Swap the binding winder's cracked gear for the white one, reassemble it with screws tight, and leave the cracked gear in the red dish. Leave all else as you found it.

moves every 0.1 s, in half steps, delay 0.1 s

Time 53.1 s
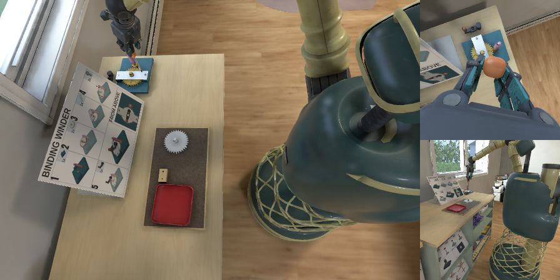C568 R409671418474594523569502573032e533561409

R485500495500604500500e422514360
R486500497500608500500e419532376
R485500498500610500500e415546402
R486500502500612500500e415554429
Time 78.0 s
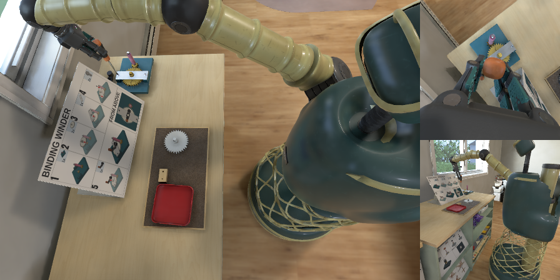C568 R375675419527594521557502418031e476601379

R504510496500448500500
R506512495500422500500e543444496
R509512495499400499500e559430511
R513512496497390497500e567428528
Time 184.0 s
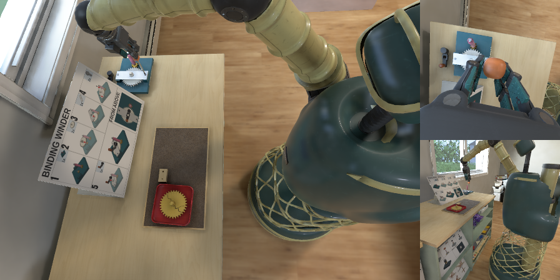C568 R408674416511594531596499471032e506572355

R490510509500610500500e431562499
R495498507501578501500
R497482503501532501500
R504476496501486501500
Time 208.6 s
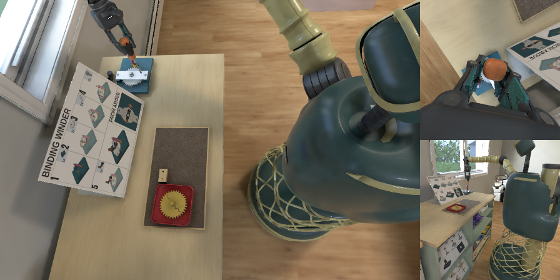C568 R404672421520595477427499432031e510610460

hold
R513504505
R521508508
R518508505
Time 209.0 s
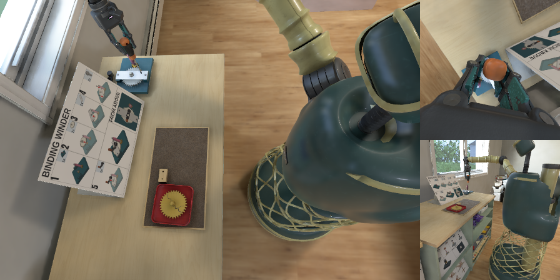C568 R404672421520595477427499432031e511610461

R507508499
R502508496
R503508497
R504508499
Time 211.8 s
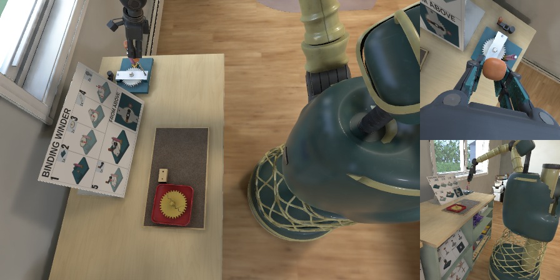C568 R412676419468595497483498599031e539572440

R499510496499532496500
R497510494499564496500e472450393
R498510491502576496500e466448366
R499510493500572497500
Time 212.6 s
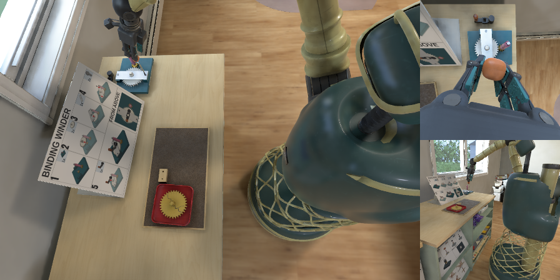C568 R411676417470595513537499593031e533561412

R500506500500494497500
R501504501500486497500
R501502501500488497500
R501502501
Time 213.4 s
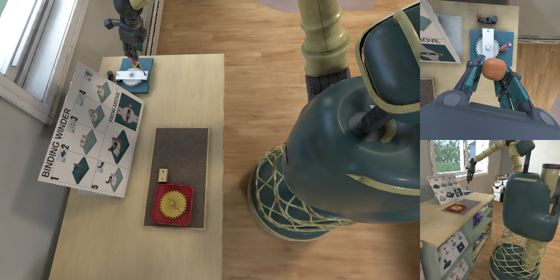C568 R411676418470595510530499595031e534562416

R501468501
R501452499501494499500
R497452497500486500500
R491472502500468500500
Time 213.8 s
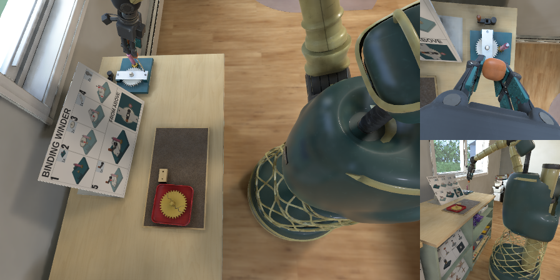C568 R411670418471595510529499596031e537562417

R486492505500448500500
R480500508500432500500e501562622
R476500509500422500500
R470500509499416501500
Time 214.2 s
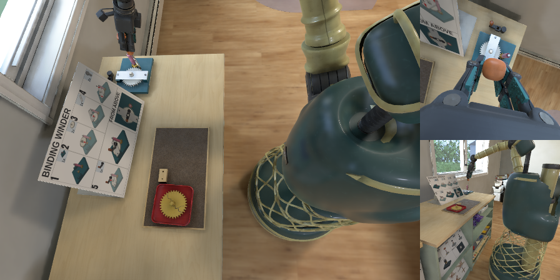C568 R409666419470595499492498600031e538570435

R463500507499416501500
R456500508500416500500
R450500508500416500500
R445500505499416501500
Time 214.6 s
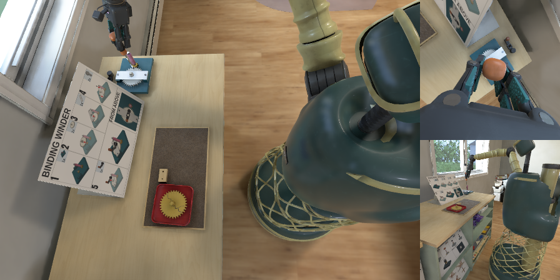C568 R400666421477595481434499575031e530589455

R445500505499416501500
R446500501501416501500e411564487
R449500498501416501500
R456500497500416500500
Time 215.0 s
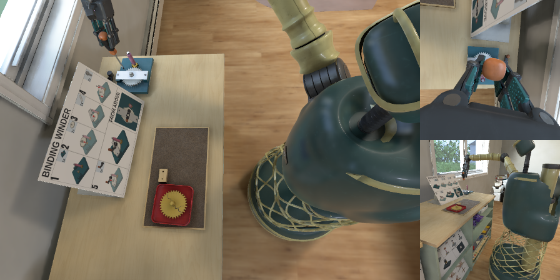C568 R389666423493595470402499520031e512604457

R461500496500416500500
R466500493501420501500
R473502492501426501500
R483510494501444501500
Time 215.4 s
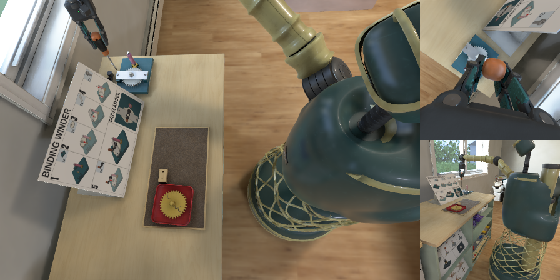C568 R380666423512595471409499458031e493614446

R489520494503462500500
R494520497501480499500
R497520497500494500500
hold
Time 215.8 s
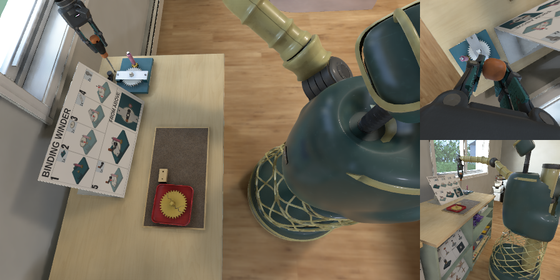C568 R377670422520595476426499433031e486619439

hold
hold
R501498499
R501500501
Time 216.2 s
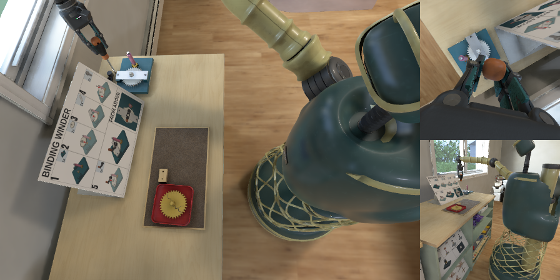C568 R377672422520595476427499432031e486619440

R500504506501498499500
R497510508502498496500
R497512503
R501510499501500499500
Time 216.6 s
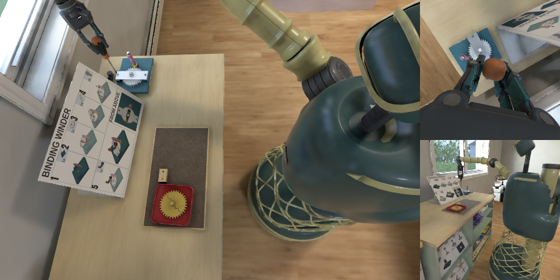C568 R377672423521595477427500431031e485620439

R504506499
R503506497
R502510496
R500514497500504500500
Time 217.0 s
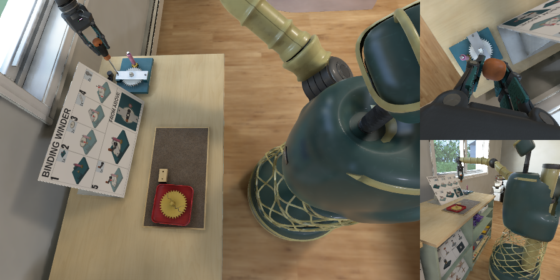C568 R377674423522595478427501431031e485620440

R500516500500526500500
R500516500500552500500e526498534
R503516503500574500500
R505516506500592500500
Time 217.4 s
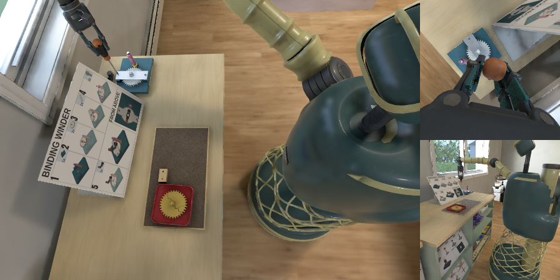C568 R377674423517595474415501447031e487619443

R507516505500600500500
R508516503500600500500
R510514502500600497500
R510514499500598497500e553446508
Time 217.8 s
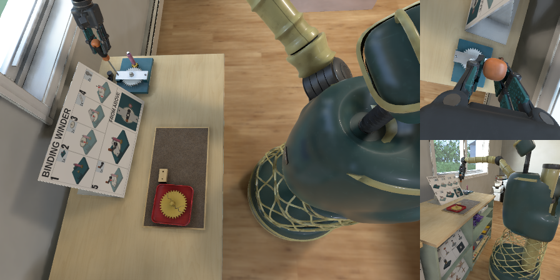C568 R378675423494595469401500516031e501611452

R509514498499598496500
R507514496499596496500
R507514493499596496500
R506516492499596496500
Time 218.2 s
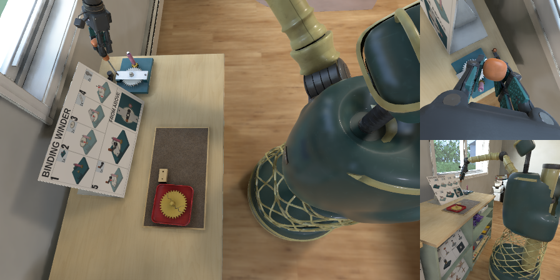C568 R380675423474594479438500579031e512597450

R503516492500596494500
R500516492500596494500e481432370
R500516492502598496500e472444357
R500516492502598496500e461460346
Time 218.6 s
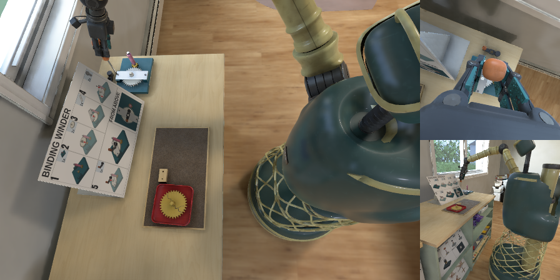C568 R381675421467594497497502600031e513579427

R498516491500600494500
R493516493500602494500
R492516494502606496500
R490516495502610496500
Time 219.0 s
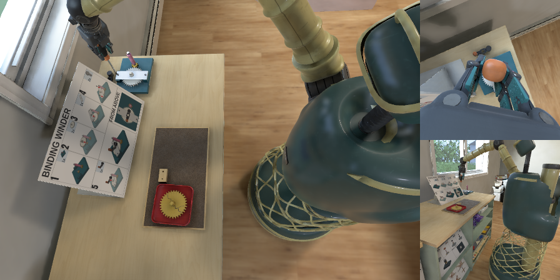C568 R380675419476595521573503569031e504574395

R489516497500612497500e423560399
R489514500500612497500e425570430
R490514504501610499500e428576457
R490508504500610500500
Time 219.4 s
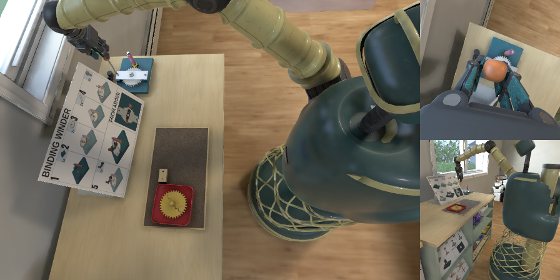C568 R378676418502595531600501492031e489585373

R491508505501610501500
R493504507501596501500
R497490503501556501500
R501478501501510501500
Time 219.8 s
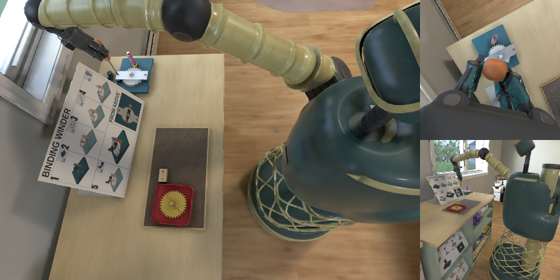C568 R376676419524595520564500423031e476601372

R503476500501468501500
R504486499501438501500
R507496499501412501500
R510498496500396500500e561428504
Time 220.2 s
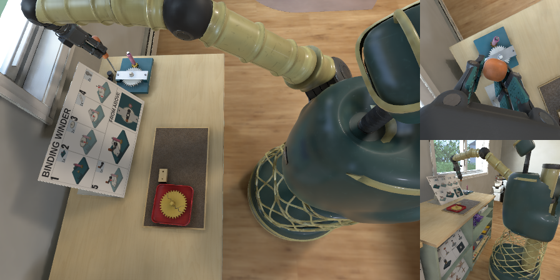C568 R376672419519595525577501436031e479596371

R510496493500390500500e567424525
R509498495500388500500e570428547
R510498496500390500500e571436574
R510498499500390500500
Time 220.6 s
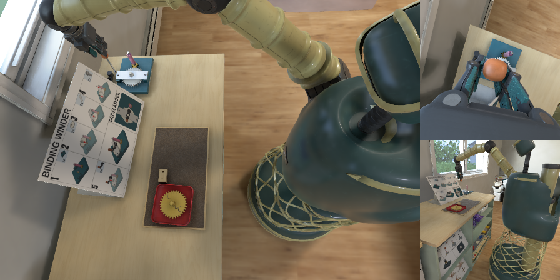C568 R378673419495595531599501513031e493581375

R510498502500392500500
R508498503497394500500
R507500505497398500500e549506659
R505500509499402499500e539528660
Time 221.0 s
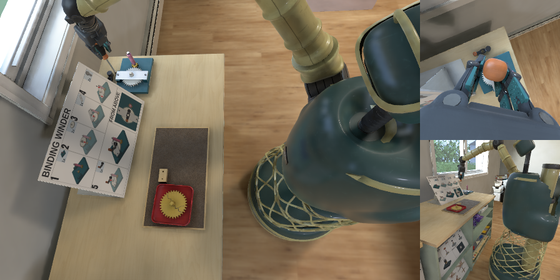C568 R380672418474595518558500582031e507573400

R504500510500402500500e531548657
R504500510499402501500e522566651
R502500511497402500500e509580633
R500500511499402499500e493588610
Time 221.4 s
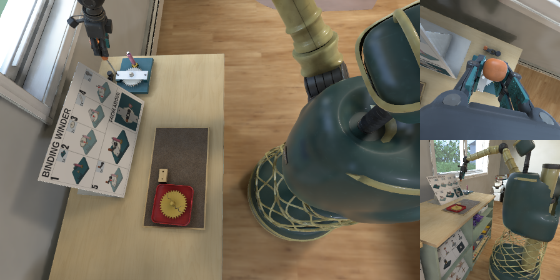C568 R381672419469595498495500600031e514582433

R497502508499404499500e480588584
R498502507500404500500e468582557
R495500507500404500500
R494500505500402500500
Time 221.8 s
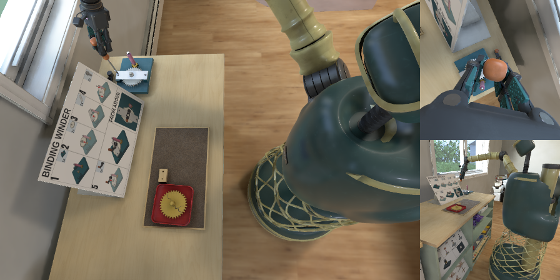C568 R381672422481595475422501563031e510600451

R493502501501400499500
R493502498501400499500
R492500497501400499500
R493500495501408499500
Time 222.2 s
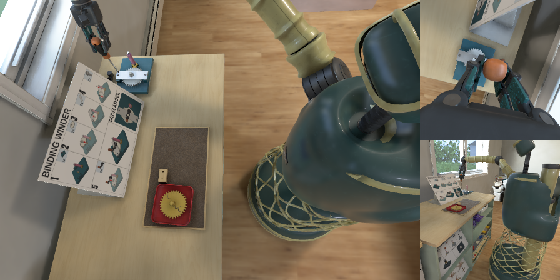C568 R379672423503595469400500492031e498612450

R495502494501422499500
R496500496501442499500e463524472
R497498494500464500500
R500500497500482500500
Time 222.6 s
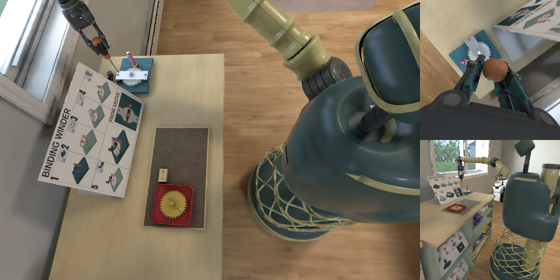C568 R378672422520595476422501438031e487619442

hold
hold
hold
R500500500
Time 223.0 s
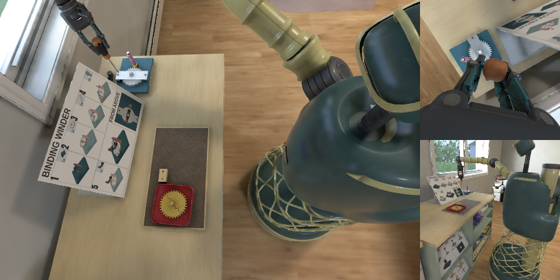C568 R378672422522595478427501432031e486619440

R493502504497500500500
R487506507
R490510504
R499508499
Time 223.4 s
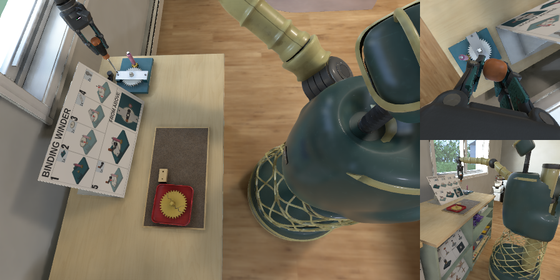C568 R376674423522595476427500432031e484621440

R503506494
R503506494
R500508497
R501514499499504501500
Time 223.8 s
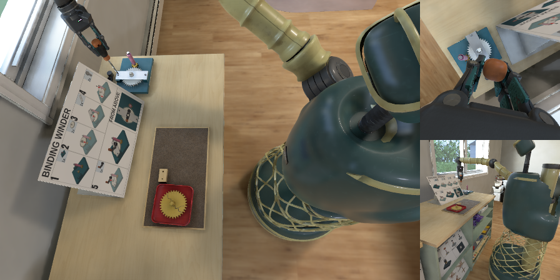C568 R376675423522595477427500432031e484621440

R501514501499526501500
R503514503499552501500
R505514506500576500500
R507514505500592500500
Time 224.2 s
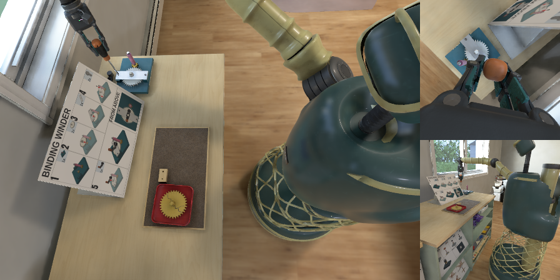C568 R377675423514595471411499454031e488620444

R510514505500598500500
R511514503501600499500e568458538
R511514500500600497500
R510514499500598497500
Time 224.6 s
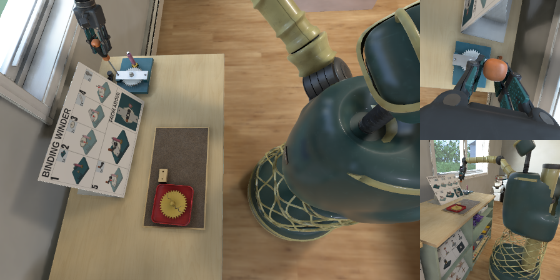C568 R379675423490595469403498526031e502611453

R510514496500598497500
R507514493499596496500
R506514492499596496500
R503514492499596496500
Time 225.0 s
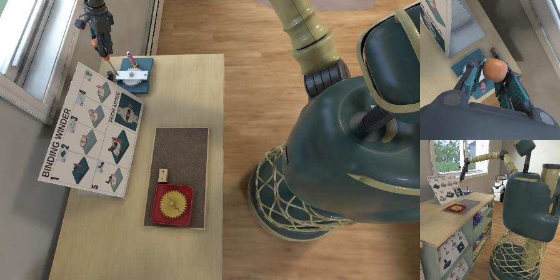C568 R380675422471594482446499584031e513596450

R502516490500596494500e489422382
R500516489500596494500e477432363
R499516490502598496500e466446349
R496516490502598496500e457466341
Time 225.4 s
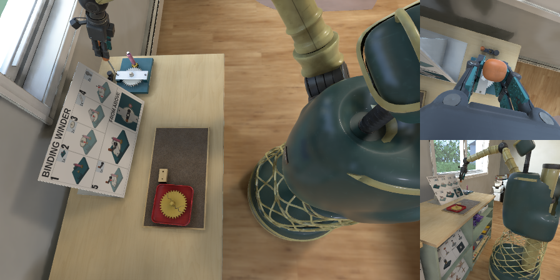C568 R381675420467594502506500600031e513579426

R492516491500600497500
R492516494500602497500
R490516495502606496500
R489516497502610496500
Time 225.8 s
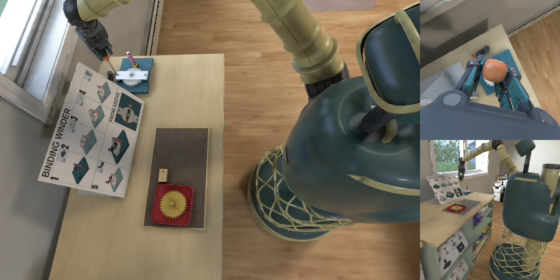C568 R380675418480595525579501561031e504574393

R487514498500612497500e423564408
R490514501500612497500e425572439
R490514504500610500500e426578465
R490508504500610500500e431580487
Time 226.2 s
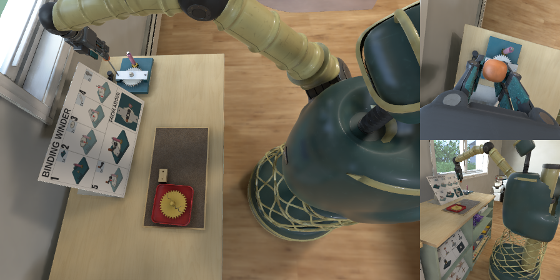C568 R377676418507595531598499481031e488586372

R490508507500610500500e437580509
R494504508501596501500e451562521
R497488506501556501500e480530516
R501476501501510501500
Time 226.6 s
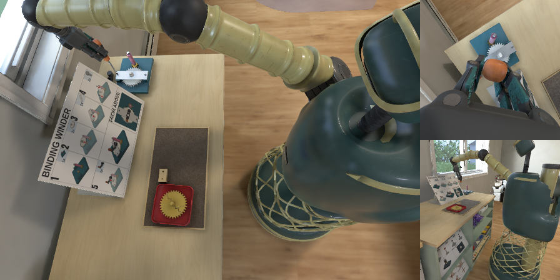C568 R375676419527595518560499420031e475602373

R507476496501468501500
R512488495501438501500
R513496496501412501500
R511498498500396500500
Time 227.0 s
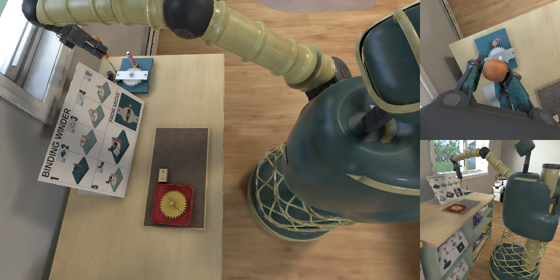C568 R377673419519595526582500442031e479597371

R510496496500390500500
R509498498500390500500e572426545
R510498499500390500500e572432575
R510498502500390500500e571446598
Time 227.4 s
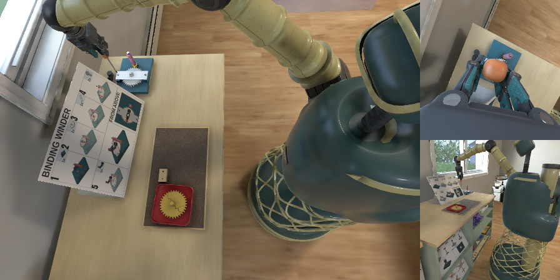C568 R379673419494595532598499522031e493581374

R508498503500392500500e566462622
R507498505499394499500
R505498506497398500500
R502500509497402500500
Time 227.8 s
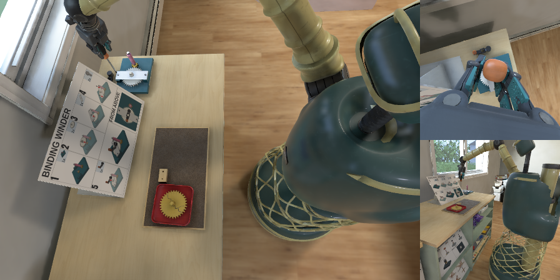C568 R380672419473595517550499587031e507573399

R502500511500404500500
R501500510500404500500
R501500510499404499500e510582641
R498500510499404499500
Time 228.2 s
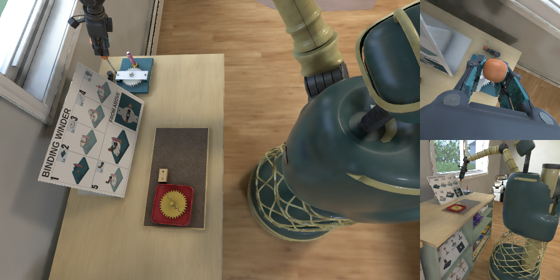C568 R381672420469595495478498598031e514580431

R495502510499404499500
R495502507499404499500
R496502504499404499500
R494502503500404500500
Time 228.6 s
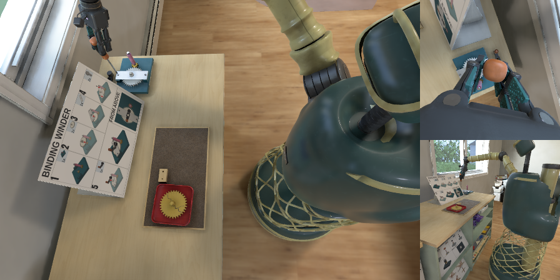C568 R380672422481595475418499557031e511599451

R493502501500402500500
R493500498500400500500
R492500497501398499500
R492500494501406499500e432544456
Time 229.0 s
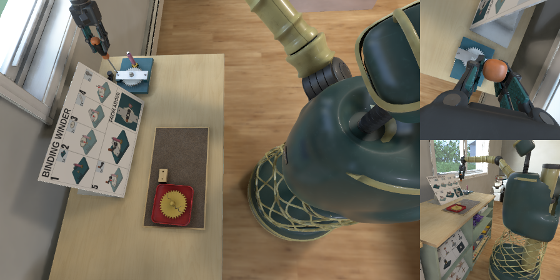C568 R379672423504595468401499485031e499612450

R495502491501420499500
R497502494501440499500
R499498496501462499500
R499498496500480500500
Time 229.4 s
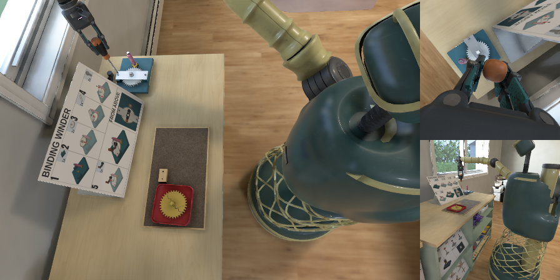C568 R377673422520595475423499436031e487619442

hold
hold
hold
hold
R496502504
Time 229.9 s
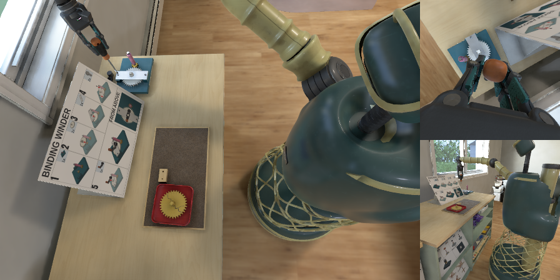C568 R377673422521595476427499432031e485620440

R491506511
R494510505
R500510500
R504506496
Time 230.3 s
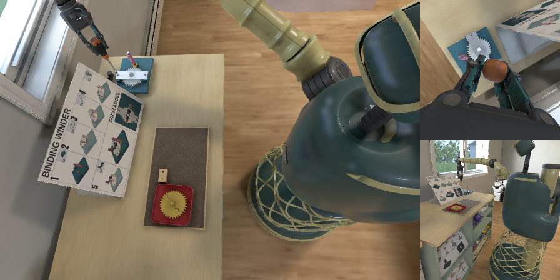C568 R376674423521595476427499432031e484621440

R503504497
R501508499
R500512497500504500500
R501514499500524500500
